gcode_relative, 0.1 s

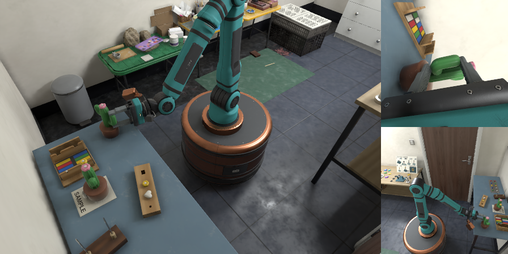R 697 -182 99, 88 -48 -1, 0 -1 100, 60. Base. Camera 1120 506 836, -56 -40 -72, -58 81 0

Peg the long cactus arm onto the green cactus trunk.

G91 G1 X0.1 Y-0.4 Z0.0 A0.0 B0.0 C0.0 S70.5
